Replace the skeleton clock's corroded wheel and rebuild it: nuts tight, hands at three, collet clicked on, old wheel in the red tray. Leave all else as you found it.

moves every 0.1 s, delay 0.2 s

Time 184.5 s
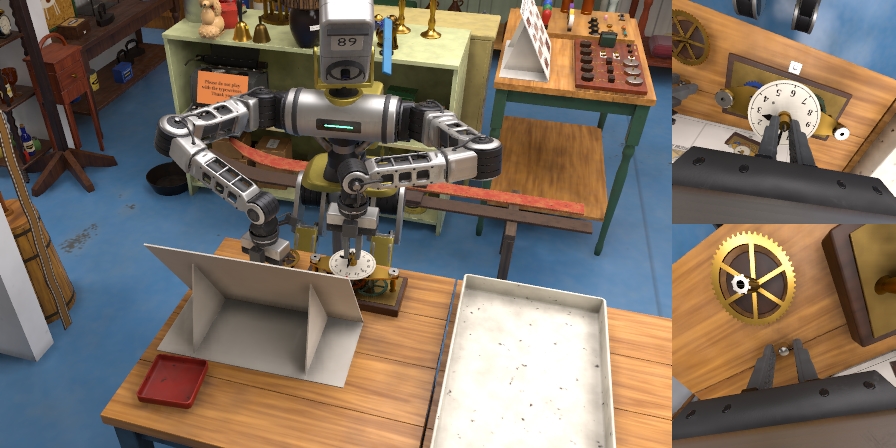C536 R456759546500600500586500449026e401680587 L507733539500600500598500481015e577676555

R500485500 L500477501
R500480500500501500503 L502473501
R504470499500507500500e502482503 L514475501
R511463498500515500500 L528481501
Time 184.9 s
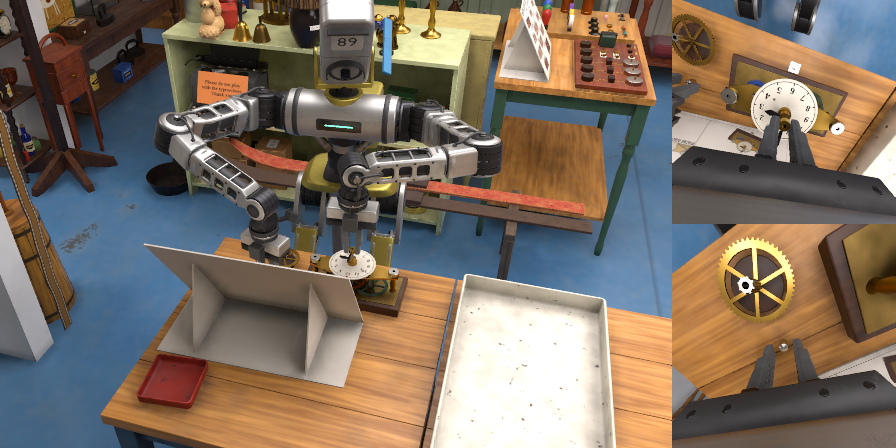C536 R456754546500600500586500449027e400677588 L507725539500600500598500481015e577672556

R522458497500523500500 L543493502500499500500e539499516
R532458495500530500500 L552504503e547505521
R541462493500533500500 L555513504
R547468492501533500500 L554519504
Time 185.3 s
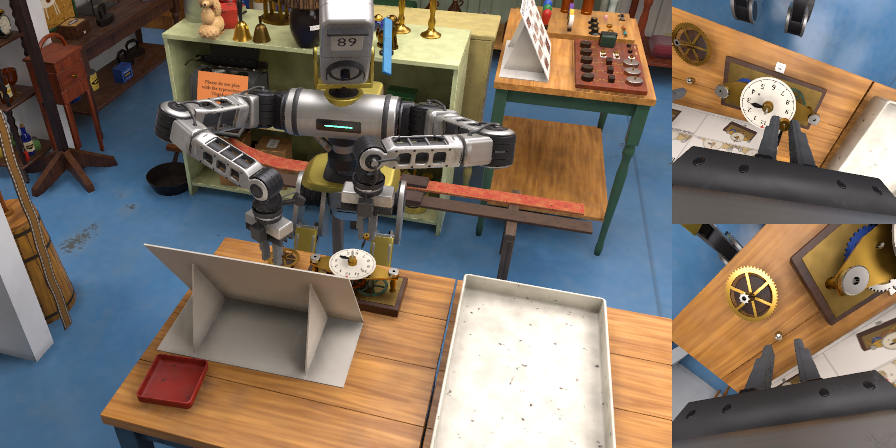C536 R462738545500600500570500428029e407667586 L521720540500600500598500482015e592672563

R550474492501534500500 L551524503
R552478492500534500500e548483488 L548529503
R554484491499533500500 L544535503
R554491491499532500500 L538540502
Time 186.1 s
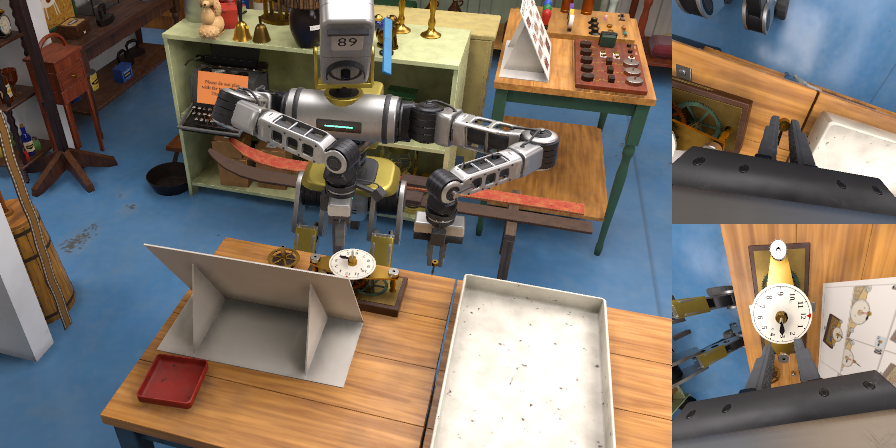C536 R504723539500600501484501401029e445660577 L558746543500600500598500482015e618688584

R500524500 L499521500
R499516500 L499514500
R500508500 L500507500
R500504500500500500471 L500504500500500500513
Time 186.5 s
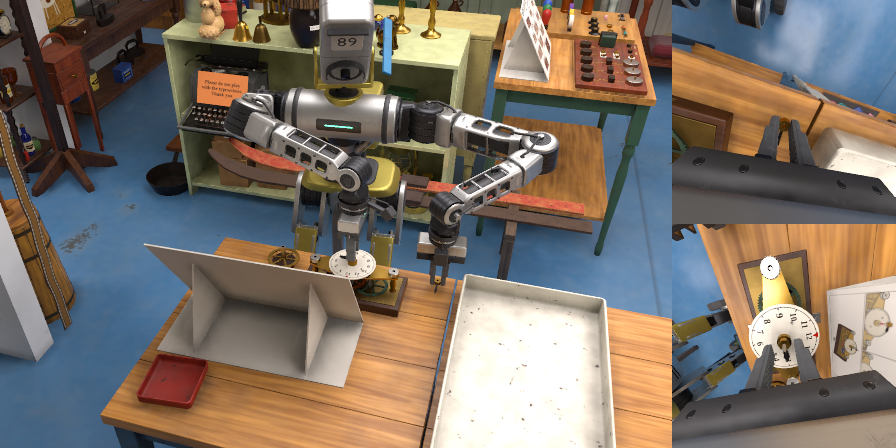C536 R507733539500600500478500402029e446664575 L559758543500600500599500483015e617690583

hold
hold
hold
hold
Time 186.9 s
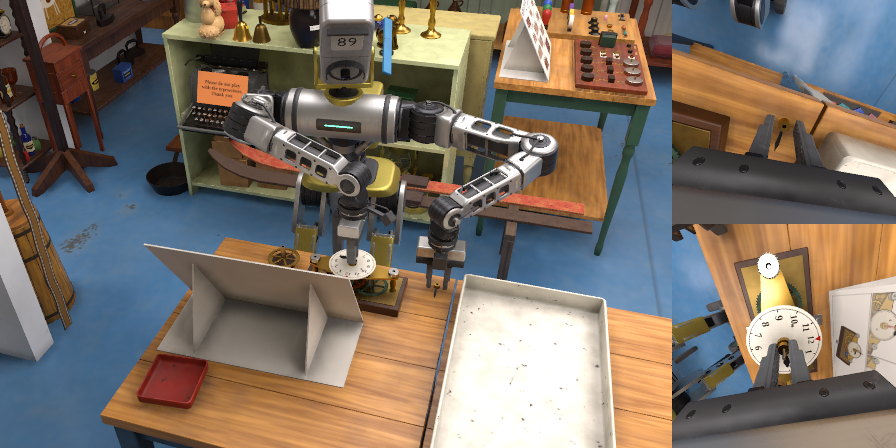C536 R507735539500600500478500402015e447665575 L559759543500600500599500483028e617690583

hold
R499492500 L500490500
R499482500 L500479500500500500508
R500472500 L497470500
R498468500 L492465500
R487472501 L483462499501499500500
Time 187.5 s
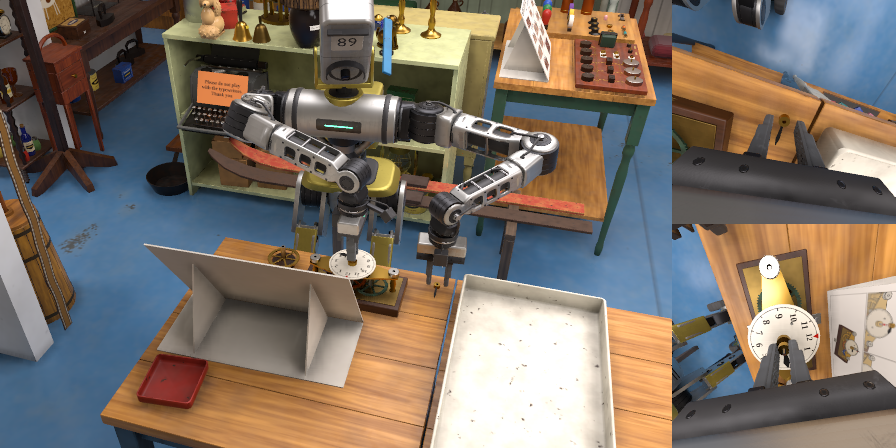C536 R507731539500600500478500402015e446663576 L559755543500600500599500483036e618689584

R473480501e477486508 L475461498501498500500
R458491502e464489510 L467463497500498499500
R449499503 L463467498500498499500e475481475
R445504504 L459472498500498500500e469481474
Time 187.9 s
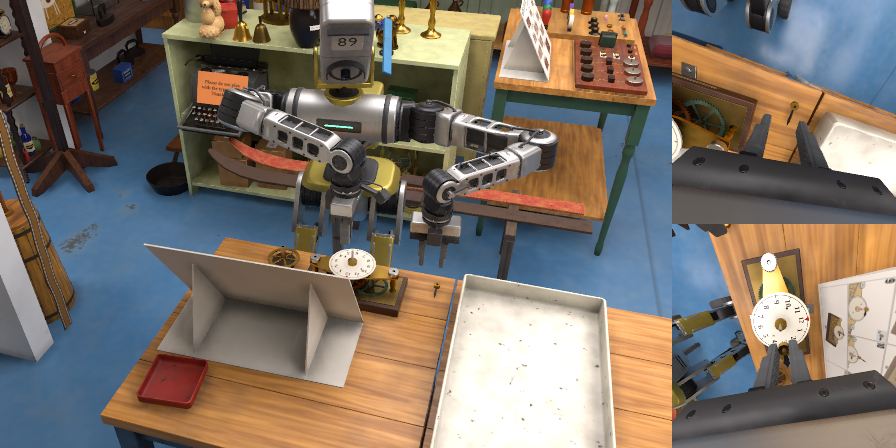C536 R499719539500600499478499402015e437656579 L551737542500600500599500485036e612683577

R446507504 L457476497e466482475
R446510503 L455481497500499500500e463484476
R447512503 L453484497500498500500
R447514504 L452488497
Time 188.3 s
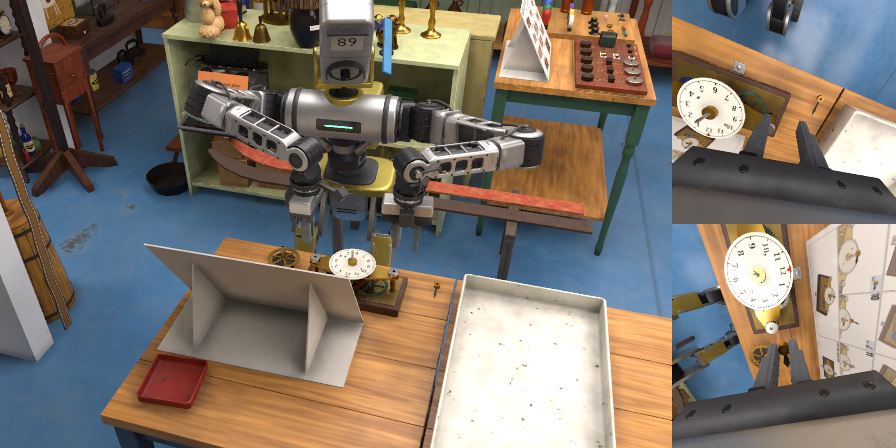C536 R476721540500600500478500402015e417657585 L533725541500600500599499487036e597675566

R448516504 L453494497500498501500
R449518503 L461505498
R450521502e471512519 L472515498
R451524503e474512519 L486526499
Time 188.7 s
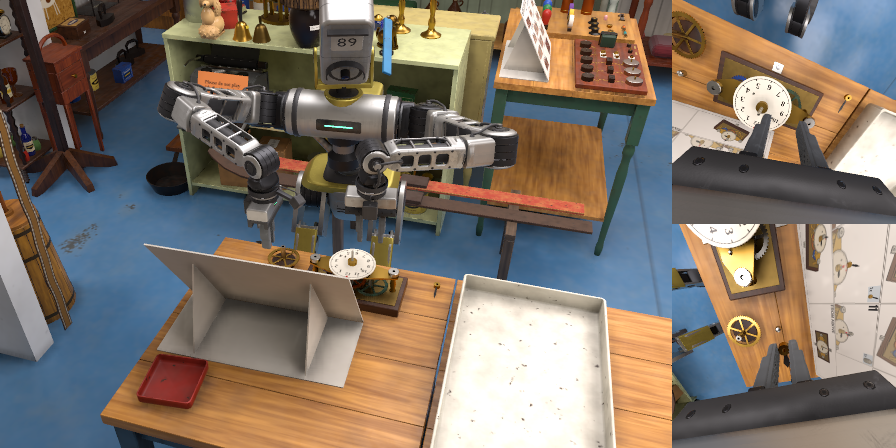C536 R453728541500600500478500402015e401662593 L512721539500600500600500490036e580672557

R453527503e477514518 L496534500
R458532503 L500530500
R463536502 L501520499
R474536502 L500510500
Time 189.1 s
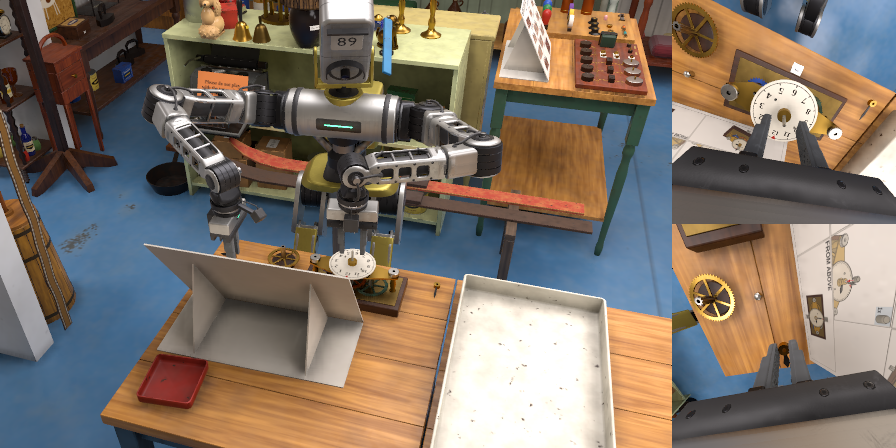C536 R432739542500600500478500402015e391669600 L507733539500600500600500490036e577677555

R486533501 L500505500500500500464
R495526500
R499519500
R500512499
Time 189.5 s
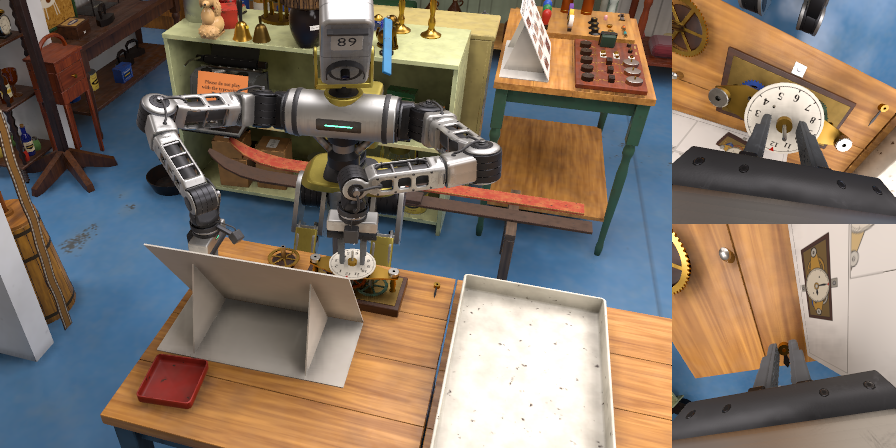C536 R423753543500600500478500402015e388676601 L507737539500600500600500490021e577679555

R500508500
R500505500
R500503500500501500513
hold
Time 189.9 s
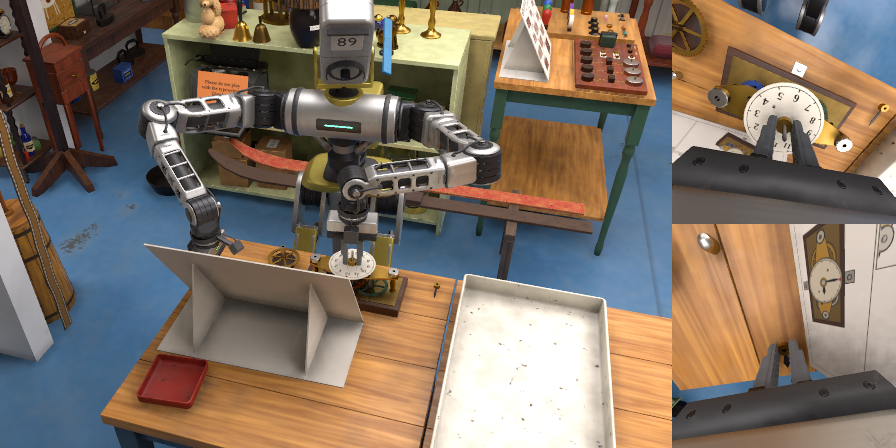C536 R422758543500600500478500402015e388677600 L507737539500600500600500490021e577679555

hold
hold
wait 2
L500490500
L500478500e501486503
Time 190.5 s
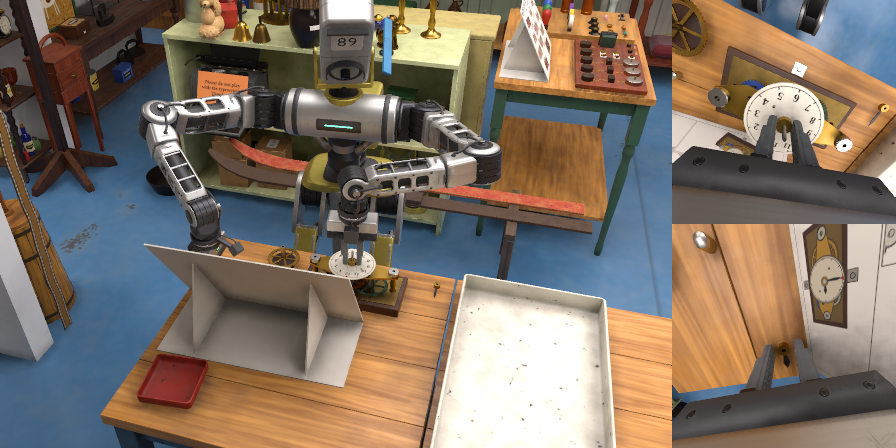C536 R422759543500600500477500403028e388678600 L507737539500600500600500490021e577679555

L500466500
L502461500
L513467496
L527478492
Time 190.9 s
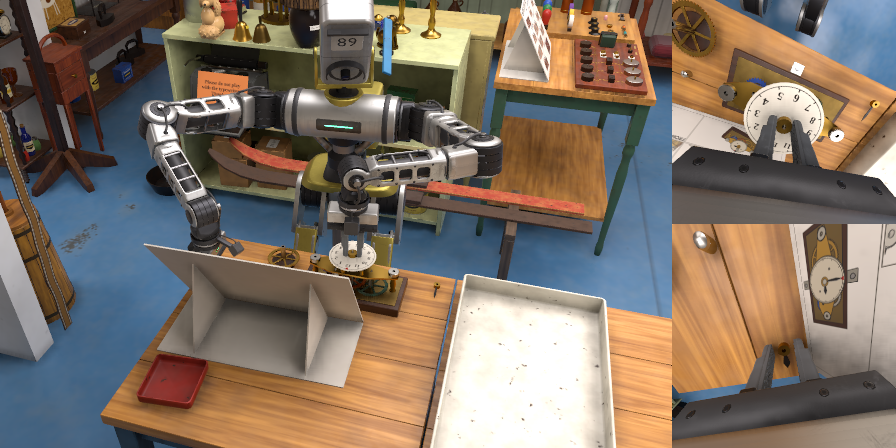C536 R422759543500600500477500403028e388678600 L507729539500600500600500490021e577674556

L541489488
L549496485
L552501484e538506518
L552503484e533506518
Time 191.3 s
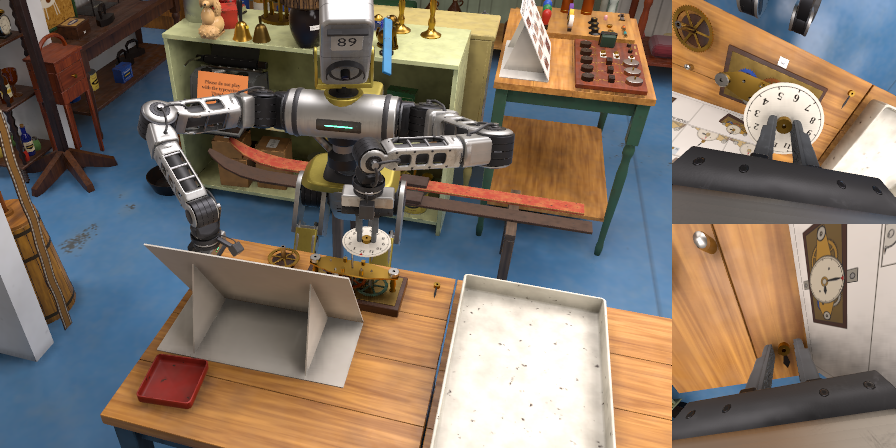C536 R422759543500600500477500403028e388678600 L520718535500600500600500490021e590672562

L552505484e531508519
L553507484e528509519
L552508484
L551508484
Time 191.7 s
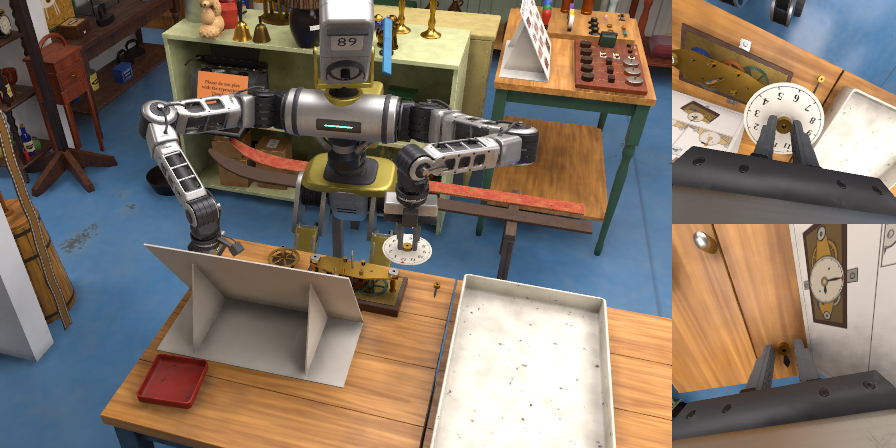C536 R422759543500600500477500403028e388678600 L543720529500600500599500490021e604676570

L552510484
L552511484
L551513485
L550514484
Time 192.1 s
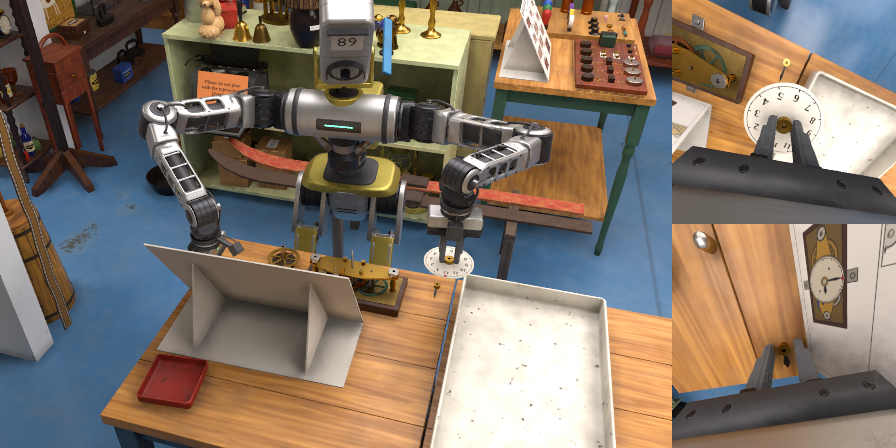C536 R422759543500600500477500403028e388678600 L566724522500600500599500490021e612681578

L550515484e508505509
L550517485e506503507
L548520485
L547523485
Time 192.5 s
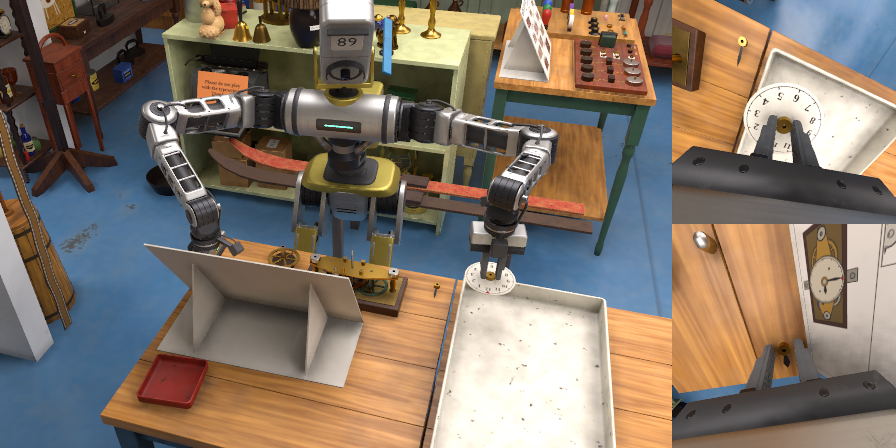C536 R422759543500600500477500403028e388677600 L588730516500600500599500490021e616683582

L544528486
L539531488
L527532491
L516531495
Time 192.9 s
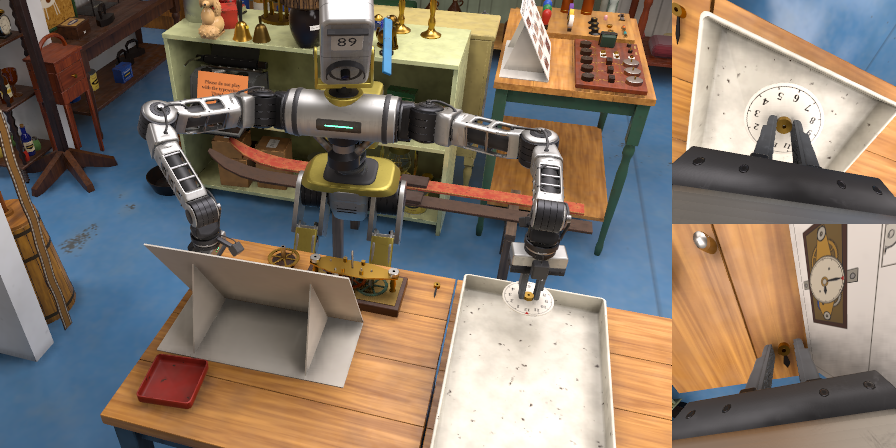C536 R422759543500600500477500403028e388677600 L608741510500600500600500490021e616687582

L506525498
L501519499
L499513499
L499508500
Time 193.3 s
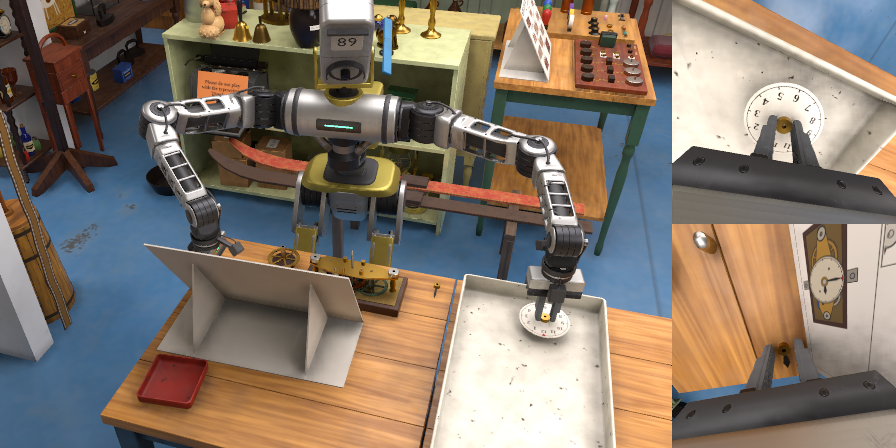C536 R422759543500600500477500403028e388677600 L614754509500600500600500490021e615691580

L499504500
L500502500500500500515
hold
hold
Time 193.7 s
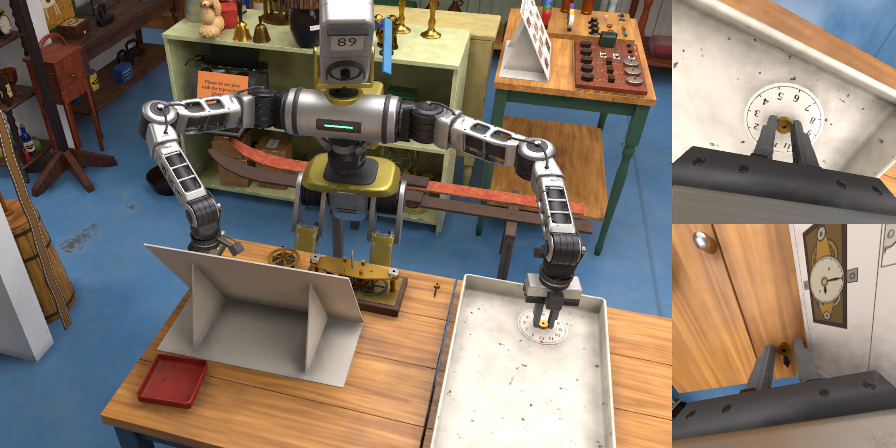C536 R422759543500600500477500403028e388677600 L614757509500600500600500490022e615692580

hold
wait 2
L500490500
L499479500500501500500
Re500500500 L495473502500510500500e502488503
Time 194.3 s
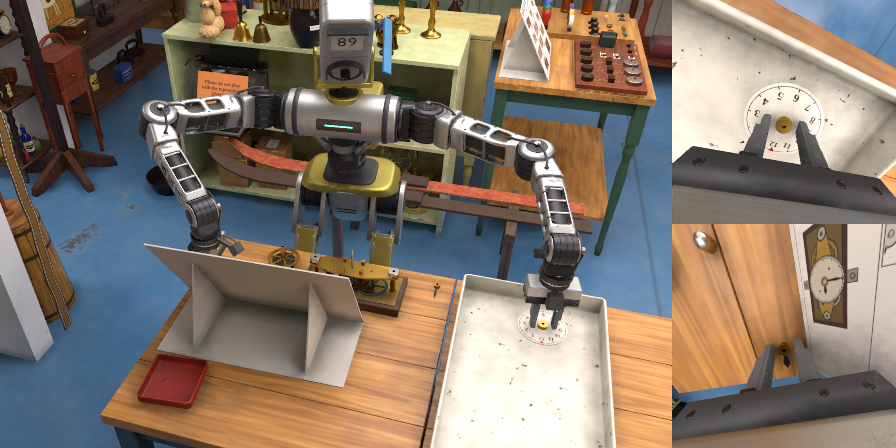C536 R422759543500600500477500403028e388678600 L614756508500600500599500490036e615691580

L489472503500521500500
L481472506500534500500
R500498500 L472473509500544500500
R500490500 L466476511500549500500
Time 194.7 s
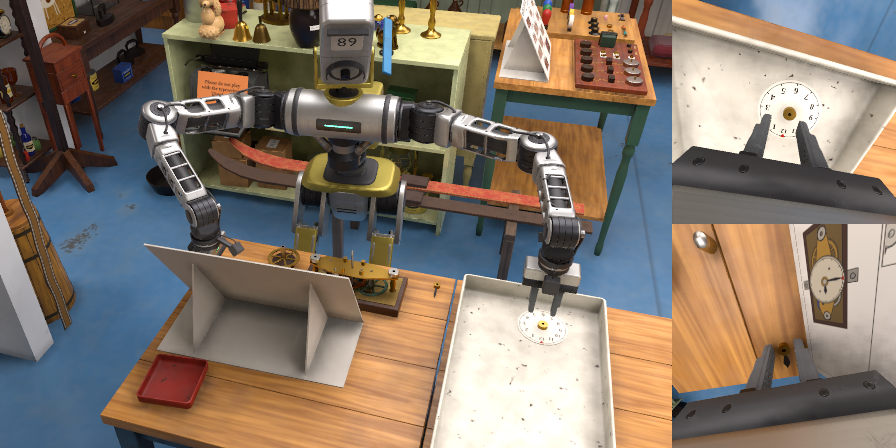C536 R422759543500600500477500403028e388678600 L609744510500600500592500461036e616687582

R501480500500501500508 L463480511500550500500
R504472500500511500500e501485504 L463484512501549500500e498493499
R510468500500523500500e504481502 L462486512501549500500
R520467500500537500500e508480498 L460487512500549500500
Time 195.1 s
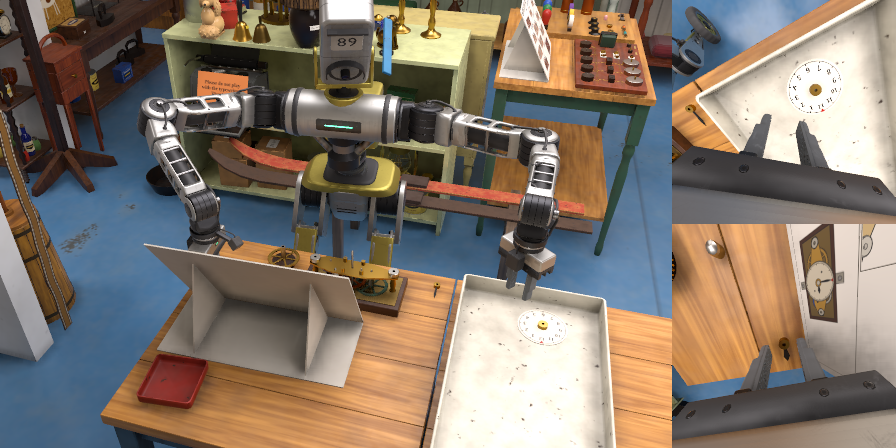C536 R423751543500600500471500404036e388674602 L594735514500600500542500409036e617685583

R529467501500547500500e512478495 L460489512500550500500
R536470501500552500500e517477491 L460490512500550500500
R539475501500554500500e521477488 L459491512501549500500
R542480501500554499500e524478487 L459493512501549500500
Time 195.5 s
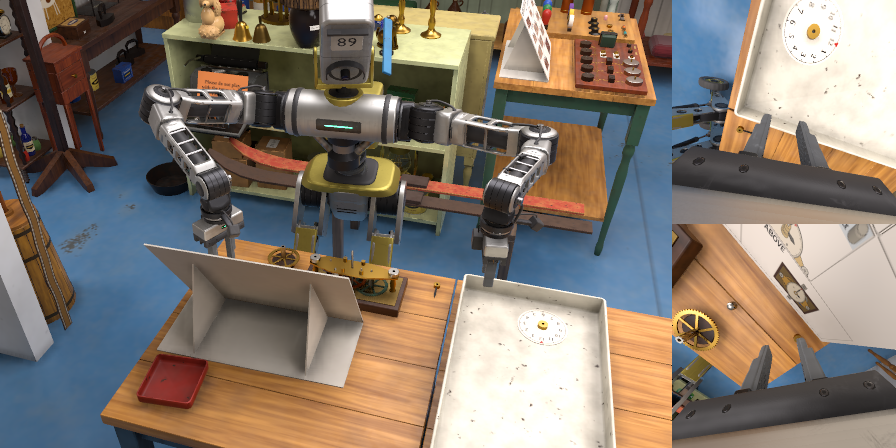C536 R435737543500600500419499441036e393665600 L577729519500600499469500405036e615682580

R543482501500554499500e527478487 L459494512500549500500
R544485501501554500500e531479486 L459494513500549501500
R545487500500554500500e534479487 L459495513500549501500
R546490500500554500500e536480488 L459498513500549500500
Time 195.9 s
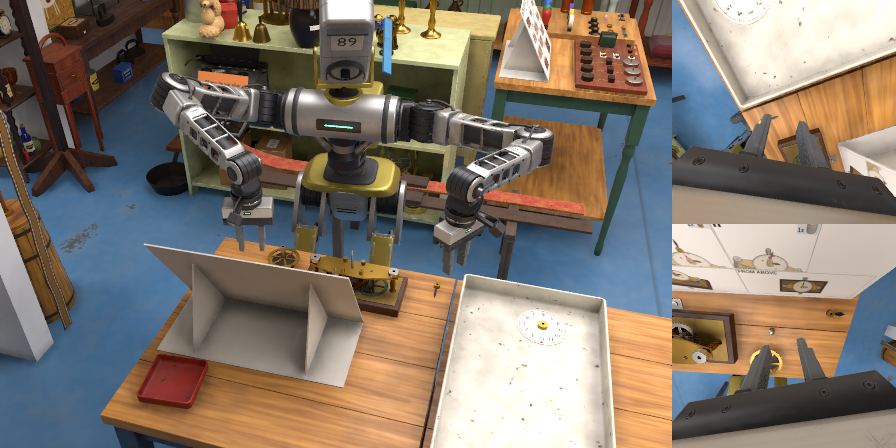C536 R453729544500600500401500517036e405655594 L559726524500600500413500450036e610680575

R547493501500554499500e539482489 L459500513500550500500
R547497501500554499500e542484491 L459502512501550500500
R545501501500552500500 L461505511501548500500
R536508501500542500500 L469509509500539500500
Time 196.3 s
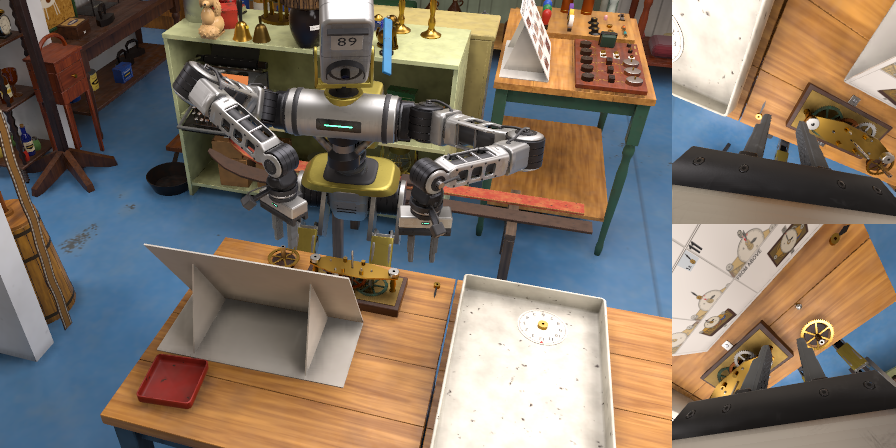C536 R473726545500600500443500582036e422647590 L541726529500600500402500522036e601679568

R526515500500530500500 L479514507500528501500
R514523500500517499500 L489522504500515501500
R505527500 L496527501
R500523500 L500523500
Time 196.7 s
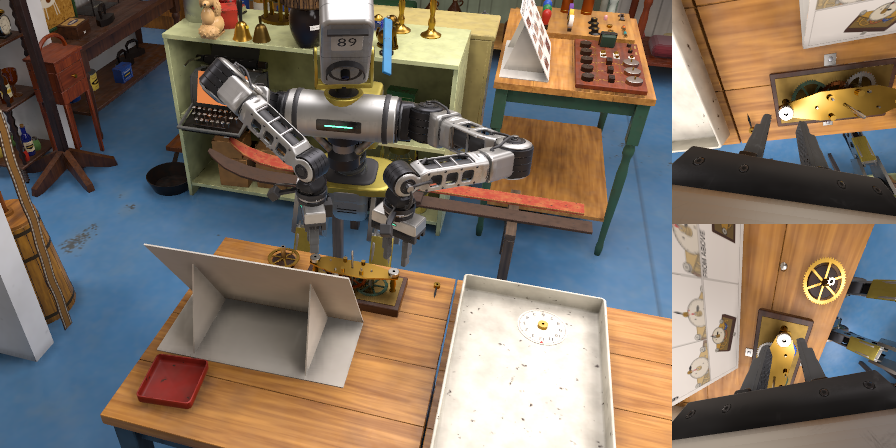C536 R485732545500600500487500599036e435646586 L531732532500600500421500562036e596682563

R499516500 L501516500
R499509501 L500509500
R500504500500500500464 L500504499500500500464
R500501500
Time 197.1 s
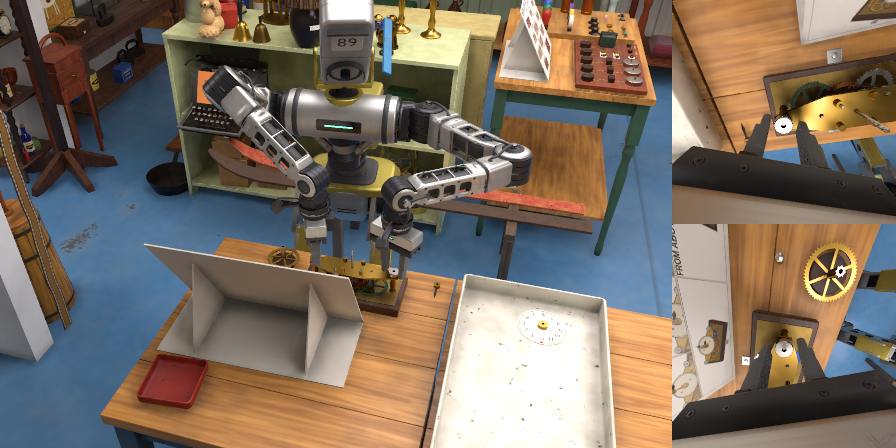C536 R485740545500600500488500599036e436649584 L531740532500600500421500562036e596685563

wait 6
R500500501
hold
hold
R500500501500491500500 L500500500500491500500
R500500501500480500500 L500500500500480500500e500498500
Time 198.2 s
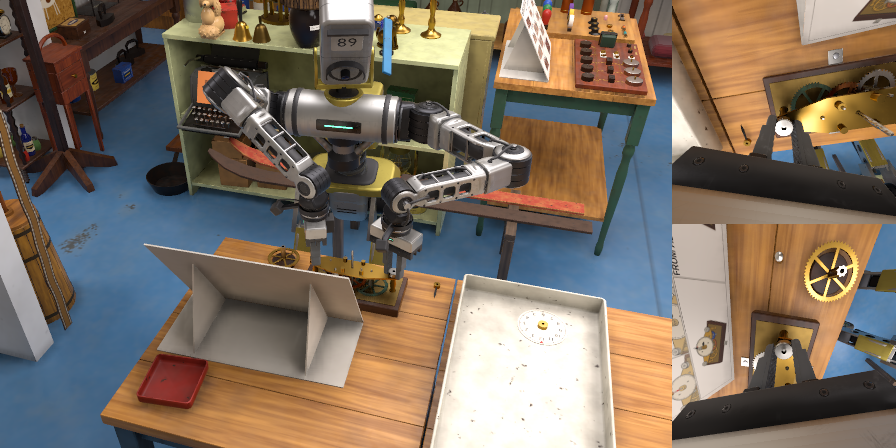C536 R485740545500600500488500599022e436649584 L531740532500600500421500562022e596685563

R500500501500464500500 L500500500500463500500
R500500501500451500500 L500500500500449500500e499495500
R500500501500445500500 L500500500500443500500
R500500501500444500500 L500500500500442500500
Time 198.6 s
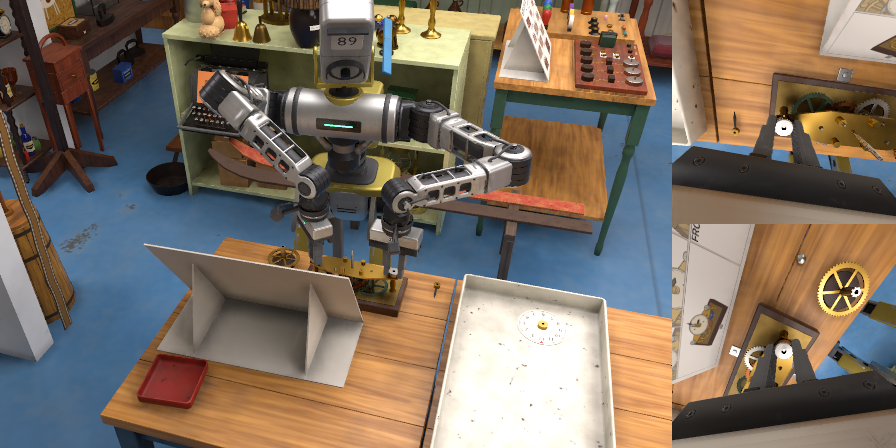C536 R485740545500600500443500582022e433653582 L531740532500600500401500516022e596684563

R500500501500443500500 L500500500500442500500
R500500501500443500500 L500500500500442500500e499496500
R500500501500443500500 L500500500500442500500
R500500501500443500500e493510497 L500500500500442500500
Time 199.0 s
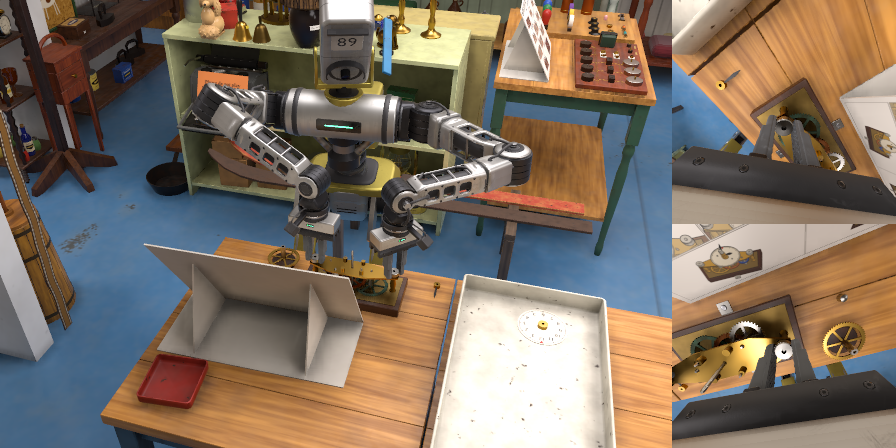C536 R485740545500600500401500514022e428659580 L531740532500600500424500435022e596684563

R500500501500443500500 L500500500500442500500
R500500501500443500500 L500500500500441500500
R500500501500443500500 L499500500500441500500
R500500501500443500500 L499500500500442500500e499497500
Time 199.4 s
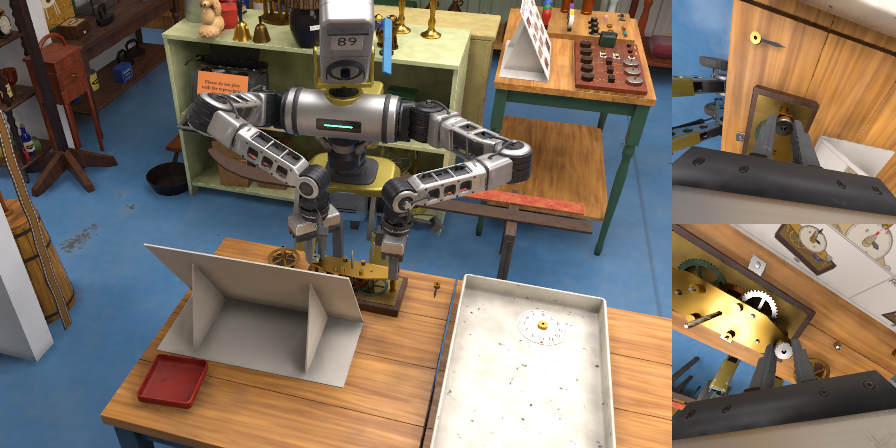C536 R485740545500600500423500436022e425663579 L531740532500600500500500400022e596683563

R500500501500443500500e496508499 L499500500500442500500
R500500501500443500500 L499500500500442500500
R500500501500443500500 L499500500500442500500
R500500501500443500500 L499500500500441500500e499496500
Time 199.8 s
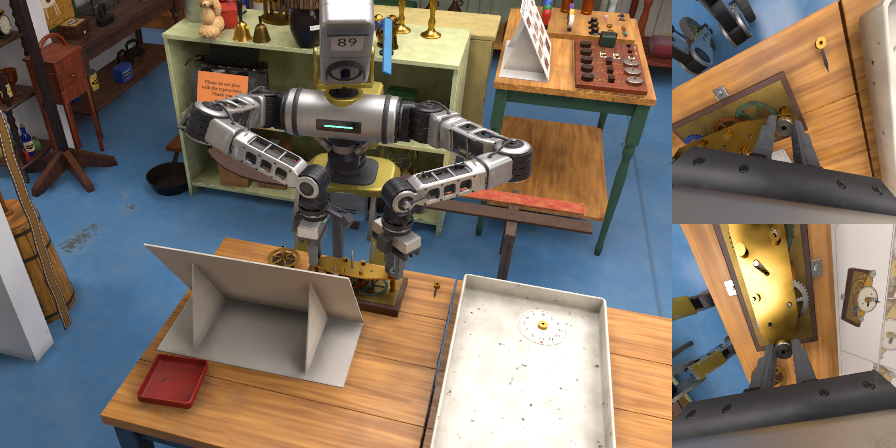C536 R485740545500600500496500400022e423668578 L531740532500600500576500435022e596682563

R500500501500443500500 L499500500500441500500
R500500501500443500500 L500500500500442500500
R500500501500443500500e498506499 L500500499500442500500
R500500501500444500500 L500500499500442500500
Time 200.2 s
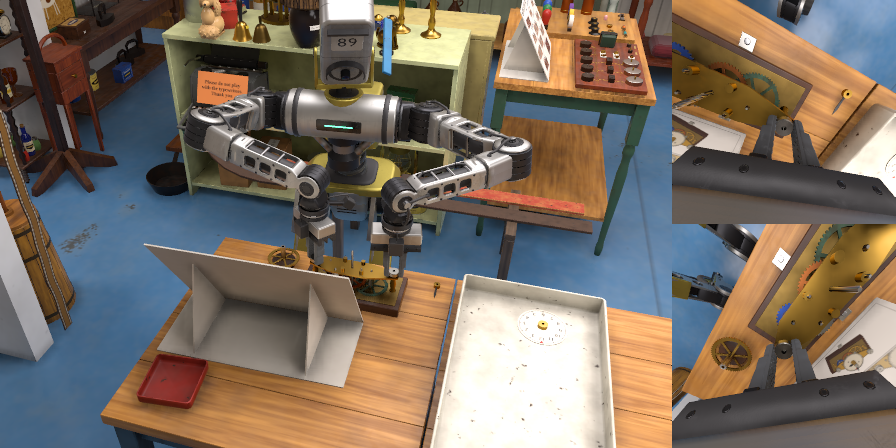C536 R485740545500600500571500430022e422672577 L531740532500600500599500516022e596681563

R500500501500444500500 L500500499500441500500e499495500
R500500501500443500500 L500500499500441500500
R500500501500443500500 L500500499500442500500
R500500501500447500500 L500500499500446500500
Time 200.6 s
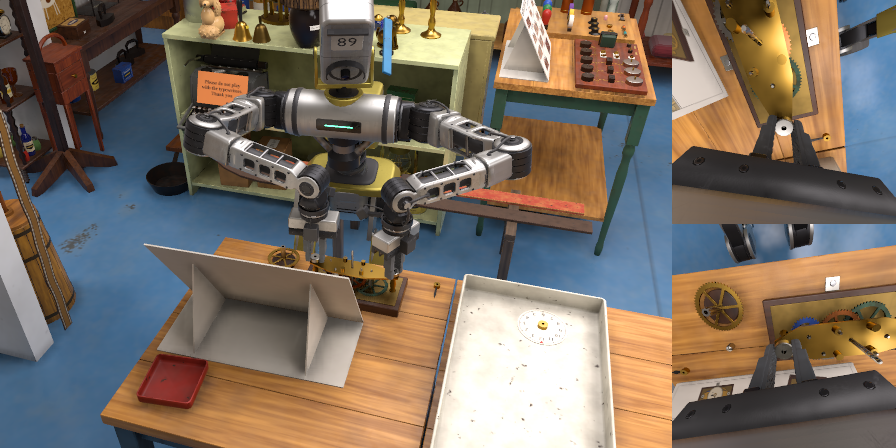C536 R485740545500600500600500505022e421675577 L531740532500600500551500586022e596680563

R500500501500466500500 L500500499500465500500e499497500
R500500501500487500500
L500500500500498500500
hold
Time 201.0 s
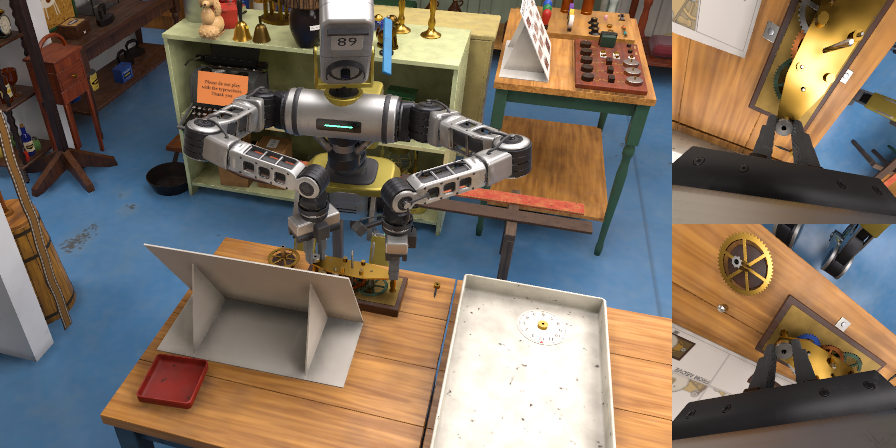C536 R485740545500600500585500553022e420677576 L531740532500600500502500600022e596679563

hold
R500500501500499500510 L500500500500500500510
hold
R500500500500500500500
hold
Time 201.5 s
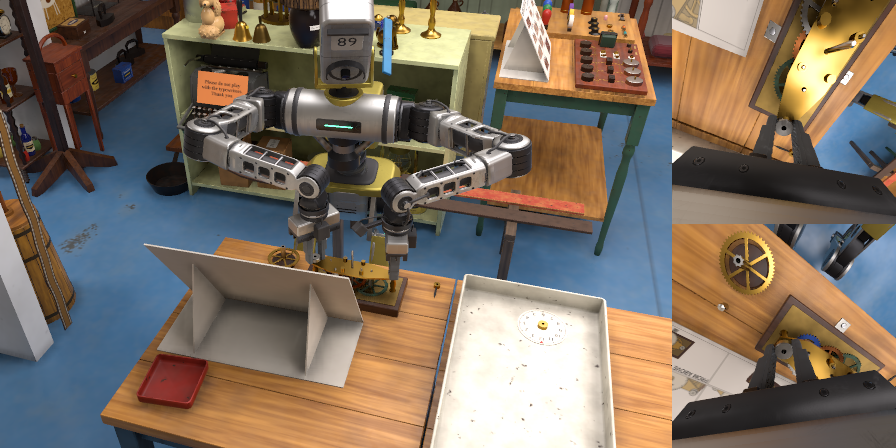C536 R485740545500600500584500554032e420677576 L531740532500600500501500600032e596679563

R500500500500504500500 L500500500500505500500
R500500501500525500500e501494501 L500500500500525500500
R500500500500547500500 L500500500500547500500
R500500500500558500500 L500500500500558500500e501503500
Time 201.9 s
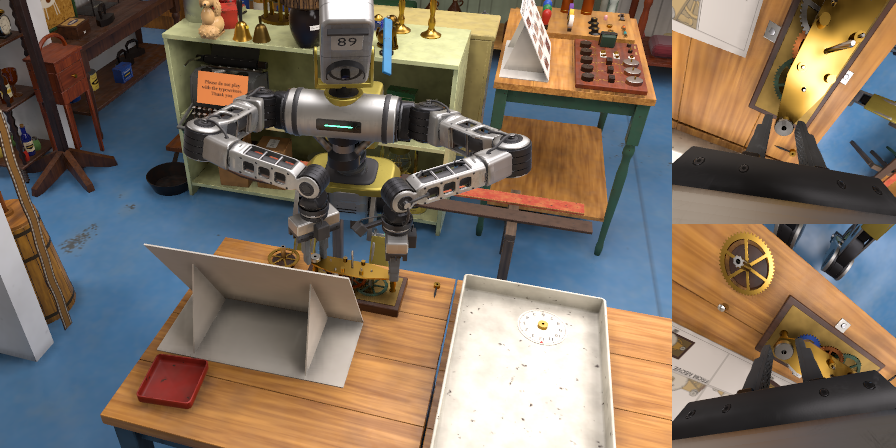C536 R485740545500600500588500548032e421676577 L531740532500600500509500600032e596679563

R500500500500560500500 L500500500500560500500
R500499500500560500500 L500500500500560500500e500500500
R500500500500560500500 L501500500500560500500
R500500500500560500500e503490502 L500500500500560500500
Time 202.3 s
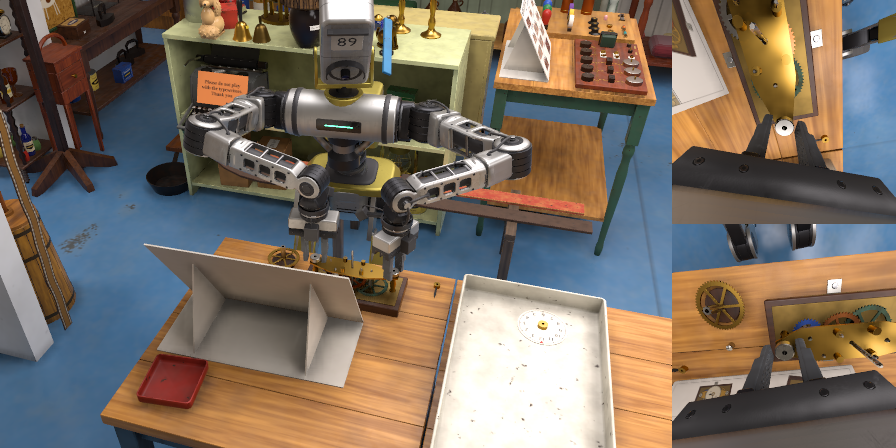C536 R485740545500600500594500466032e421673577 L531740532500600500580500560032e596680563

R500500500500560500500 L500501500500560500500
R500500500500560500500 L500500500500560500500e498500499
R500500500500560500500 L500500500500560500500
R500500500500560500500 L499499500500560500500
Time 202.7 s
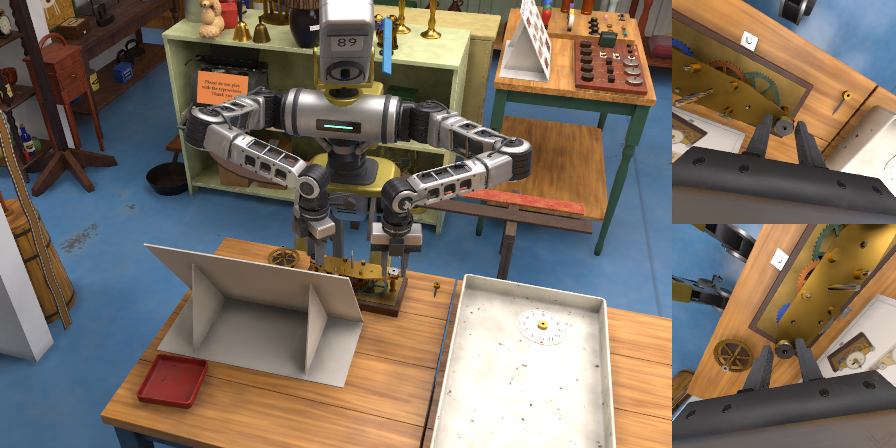C536 R485740545500600500532500405032e423669578 L531740532500600500597500475032e596681563

R500500500500560500500e504488503 L500500500500560500500
R500500500500560500500 L500500500499560500500
R500500500500560500500 L501501500500560500500e500500500
R500500500500560500500 L500500500500560500500
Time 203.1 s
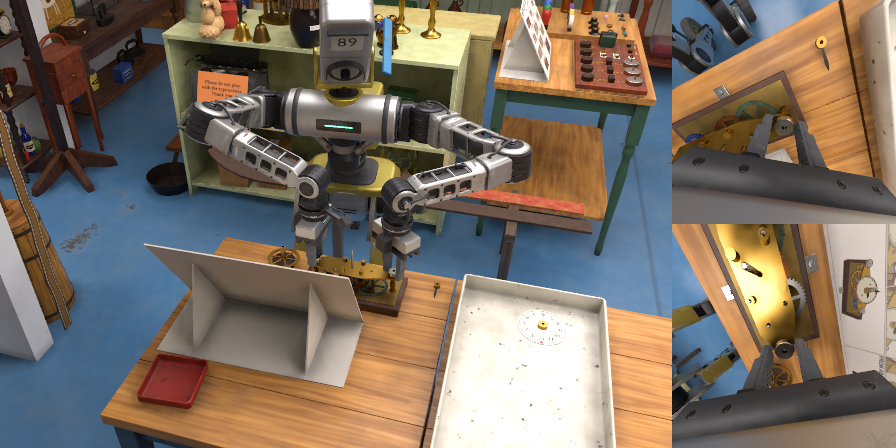C536 R485740545500600500446500416032e425664579 L531740532500600500541500409032e596683563

R500499500500560500500 L499499500500560500500
R500500500500560500500 L500500500500560500500
R500500500500560500500e510485504 L500500499500560500500e500500500
R500500500500560500500 L501501500499560500500
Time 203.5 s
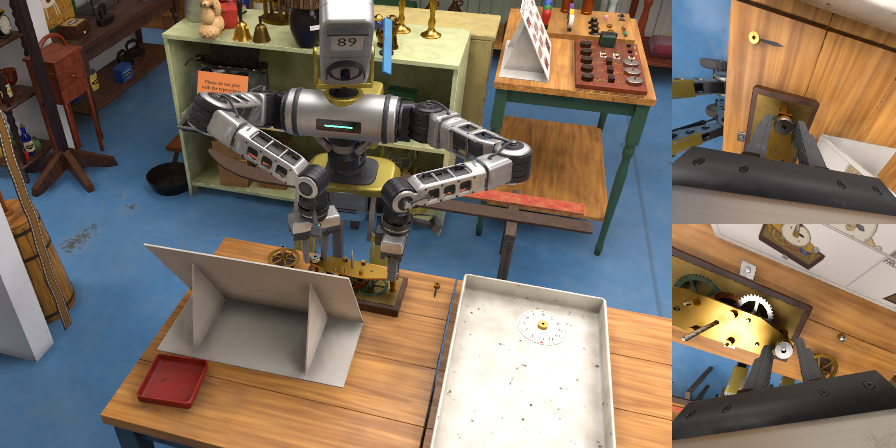C536 R485740545500600500401500489032e427660580 L531740532500600500455500411032e596684563

R500500500500560500500 L500500501499561500500
R500500500500560500500 L500500500500560500500
R500500500500560500500 L500500499500560500500e500500500
R500500500500560500500 L500500500500560500500
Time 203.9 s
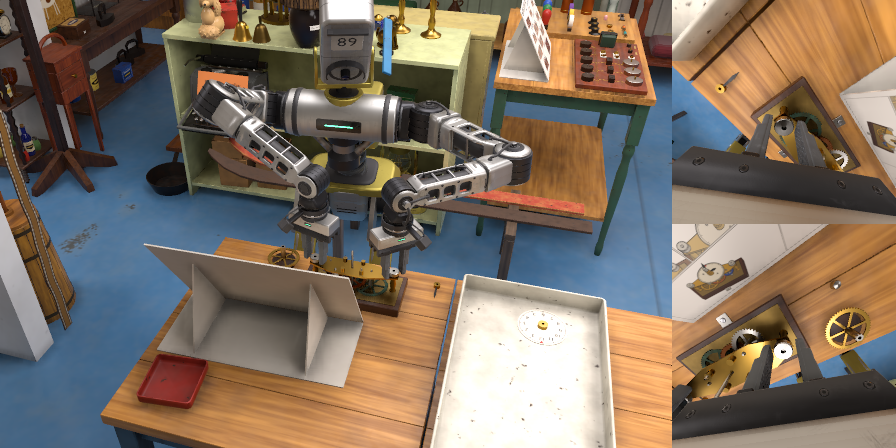C536 R485740545500600500429500571032e431654582 L531740532500600500402500480032e596685563

R500500500500557500500 L500500500500557500500
R500500500501543500500 L500500500500543500500
R500500500501526500468 L500500500500526500468
R500499500500512500500 L500500500500512500500e499496500
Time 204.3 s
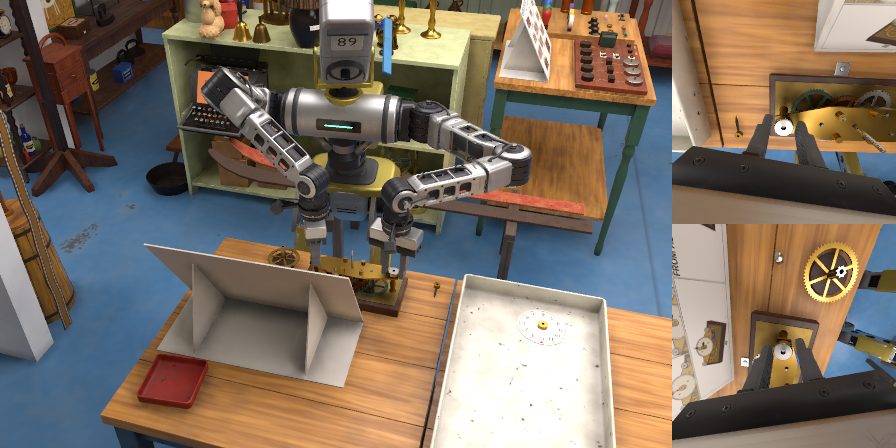C536 R485740545500600500506500600032e437648584 L531740532500600500420500560032e596685563

L500500500500504500500
hold
R500499501500495500500 L500500500500496500500
R500499501500476500500 L500500500500476500500
